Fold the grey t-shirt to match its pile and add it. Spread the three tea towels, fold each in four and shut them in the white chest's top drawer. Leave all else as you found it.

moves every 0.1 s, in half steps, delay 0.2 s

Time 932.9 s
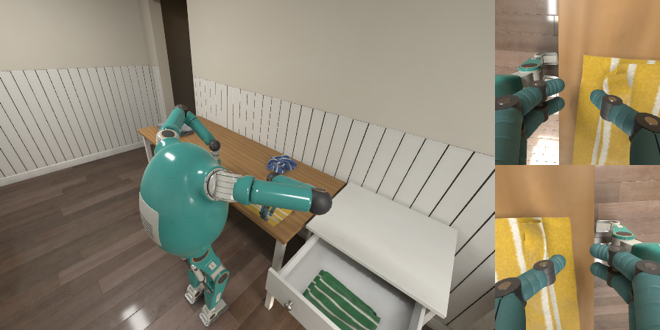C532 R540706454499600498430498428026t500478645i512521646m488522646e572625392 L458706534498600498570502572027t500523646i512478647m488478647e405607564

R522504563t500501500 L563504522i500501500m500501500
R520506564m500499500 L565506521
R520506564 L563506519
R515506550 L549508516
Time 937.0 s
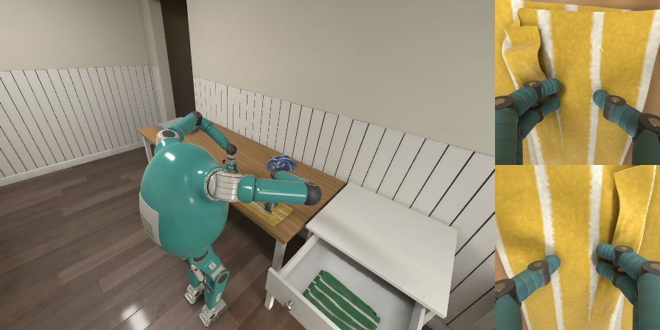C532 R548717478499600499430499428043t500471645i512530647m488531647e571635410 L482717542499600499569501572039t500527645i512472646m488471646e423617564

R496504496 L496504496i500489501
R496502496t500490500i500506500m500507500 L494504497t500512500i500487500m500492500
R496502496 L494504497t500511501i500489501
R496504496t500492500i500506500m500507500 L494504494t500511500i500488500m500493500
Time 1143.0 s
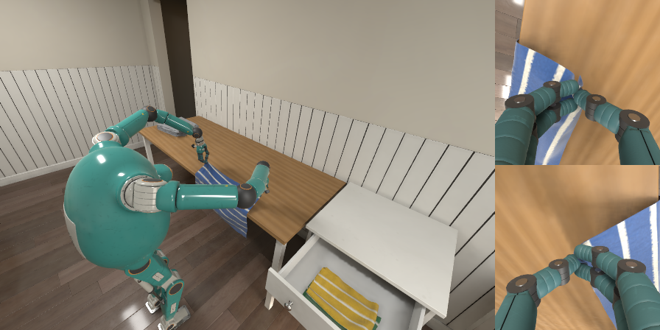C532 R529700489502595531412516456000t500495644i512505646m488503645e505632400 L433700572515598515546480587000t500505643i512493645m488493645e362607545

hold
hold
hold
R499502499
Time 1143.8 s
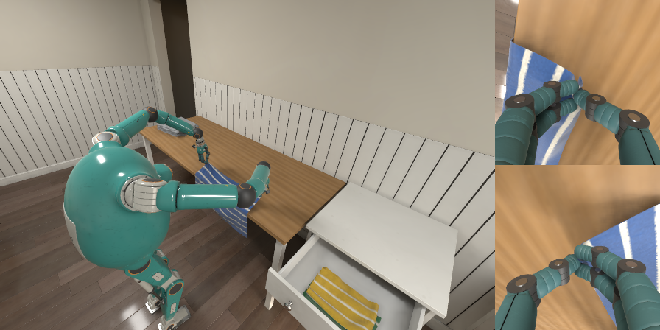C532 R529700489502595531412517456000t500495644i512505646m488503645e505632400 L434700573515598515546479587000t500505643i512493645m488493645e362607545

R500500500
hold
E500504
E500524
E500553
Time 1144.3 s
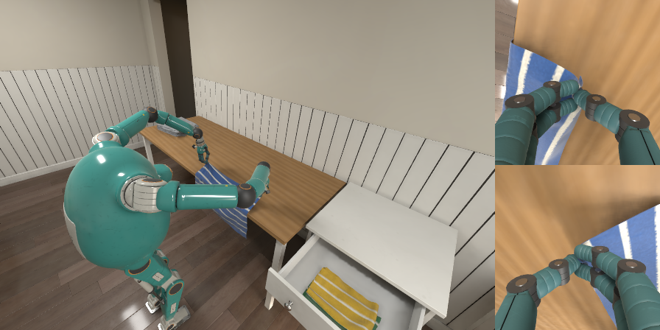C532 R529700489502595531412517456000t500495644i512505646m488503645e505632400 L434700573515598515545479587000t500505643i512493645m488493645e362607545

E500578
E500585
E500570
hold
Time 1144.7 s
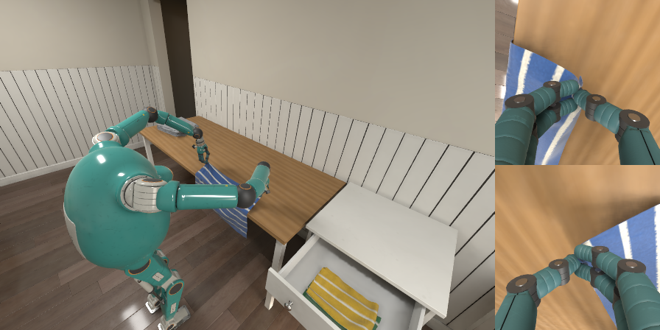C532 R529700489502595531412517456000t500495644i512505646m488503645e505632400 L434700573515598515545479587000t500505643i512493645m488493645e362607545

hold
hold
hold
hold
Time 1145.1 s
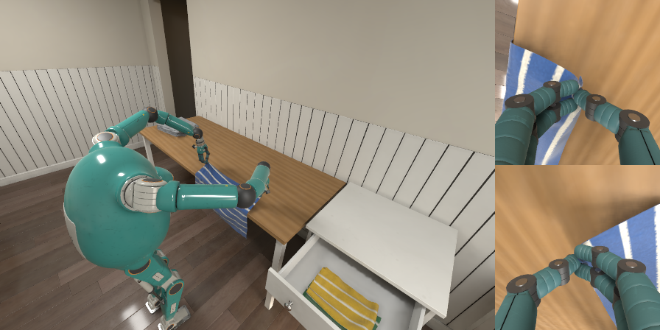C532 R529700489502595531412517456000t500495644i512505646m488503645e505632400 L434700573515598515545479587000t500505643i512493645m488493645e362607545

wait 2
B503500500
B511500500
B524500499
B538500499
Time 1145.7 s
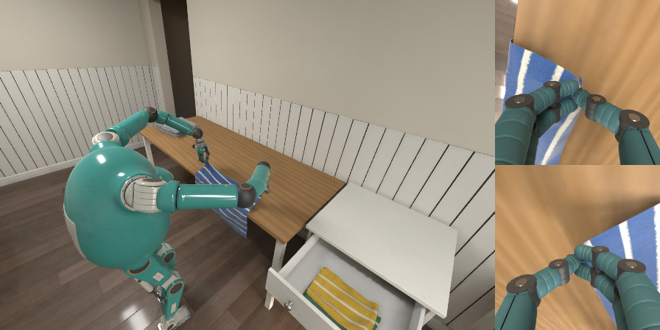C532 R530700490503595532412517456000t500495644i512505646m488503645e507632401 L434700573516598515545479587000t500505643i512493645m488493645e363607546

B549500499
B557500499
B561500499
B563500499
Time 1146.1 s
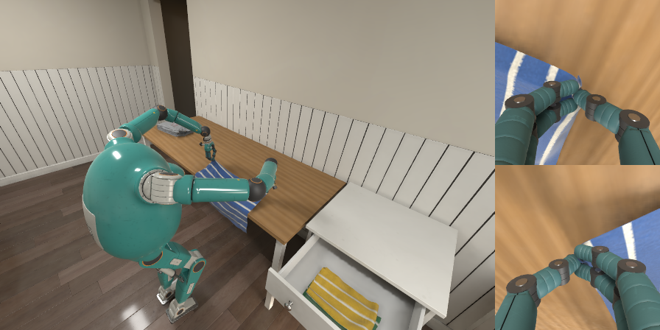C532 R542700502503595531412517457000t500495644i512505646m488503645e516632411 L447700585515598515546479587000t500505643i512493645m488493645e372607555

B561500499
B556500499
B547500499
B537500499
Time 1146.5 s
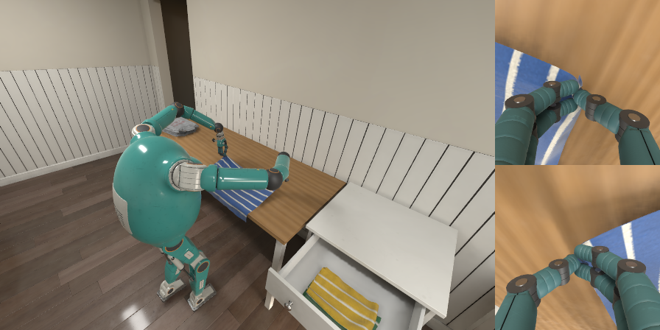C532 R564701523502595531411516457000t500495644i512505646m488503645e539632434 L468701607515598515546480586000t500505643i512493645m488493645e396607579

B524500499
B511500500
hold
hold
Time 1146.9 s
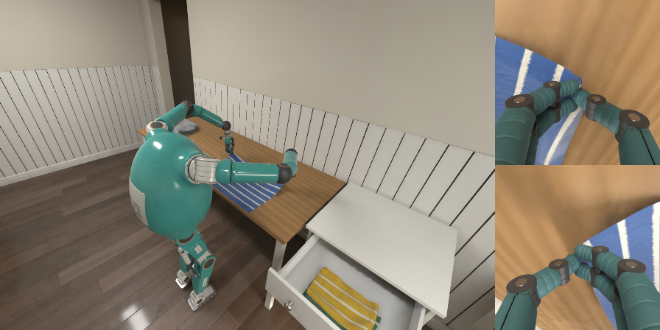C532 R572701531502595531411516457000t500495644i512505646m488503645e547632442 L477701615515598515546480586000t500505643i512493645m488493645e404607587

hold
hold
hold
hold
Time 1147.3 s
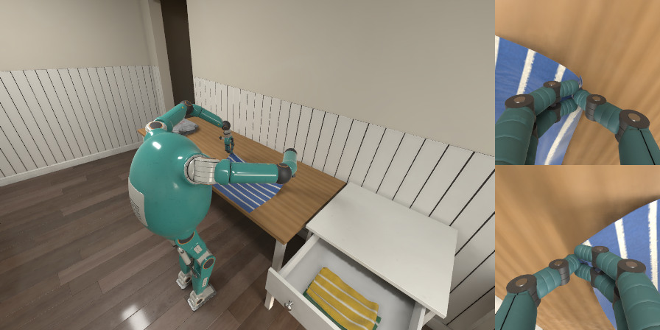C532 R571700530503595531411517457000t500495644i512505646m488503645e547632441 L476700614515598515546479586000t500505643i512493645m488493645e404607587

hold
hold
hold
hold
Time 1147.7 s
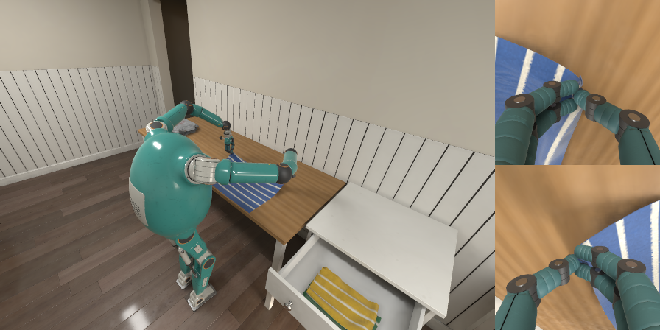C532 R571700530503595531411517457000t500495644i512505646m488503645e547632442 L476700615515598515546479586000t500505643i512493645m488493645e404607587

E500512
E500532
E500548
E500547
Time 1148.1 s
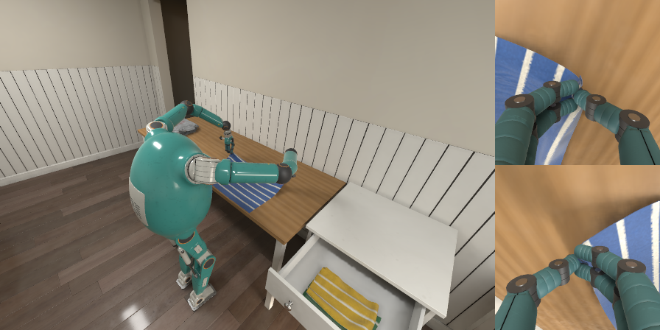C532 R572700531503595531411517457000t500495644i512505646m488503645e547632442 L476700615515598515546479586000t500505643i512493645m488493645e404607587

hold
hold
hold
hold
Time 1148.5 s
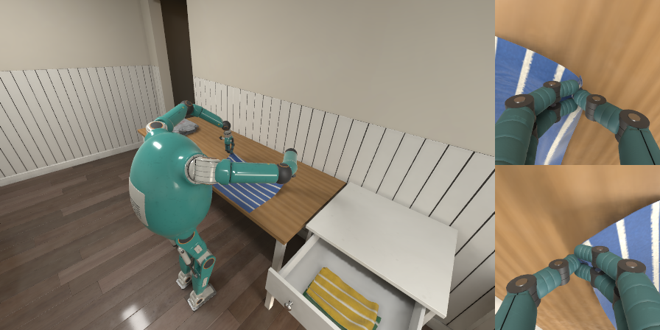C532 R572700531503595531411517457000t500495644i512505646m488503645e547632442 L476700615515598515546479586000t500505643i512493645m488493645e404607587

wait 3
R503498503 L503498503
R508496506 L506496506
R511500509497500500500 L506500509499502501500
R513506510 L506508509
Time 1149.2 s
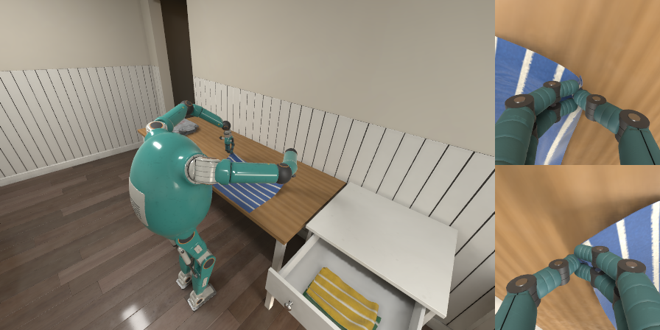C532 R572700531503595531411517457000t500495644i512505646m488503645e547632442 L477700615515598515546479586000t500505643i512493645m488493645e404607587

R514510511496498499500 L507512510500502503500
R515512510494498500500 L507512510500502503500
R515512510 L507512510497502503500
R513514510497500500500 L506514511497502503500
